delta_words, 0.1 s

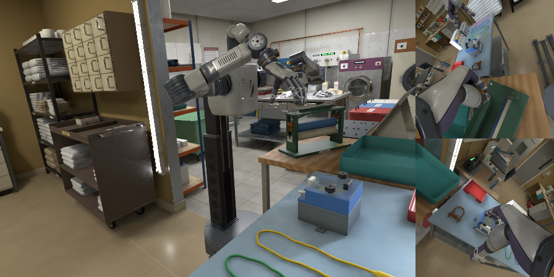R 271 120 886, 0 100 0, 74 0 -67, 96, tips 15 -12 123, 21 106 124, 4 106 125, -13 107 122, -28 104 102. L 422 173 1241, 0 100 2, 28 -2 96, 0, tips 15 -39 124, 17 -51 125, 6 -45 63, -10 -43 56, -22 -41 51. Base. Camera 444, -2 26 97, 100 8 0

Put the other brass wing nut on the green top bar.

R right 0 tipaway 0t500500500 L left 26 down 18 near 33 cw 4t504480492i503521490m500500500r500500500l500500500 B500500500
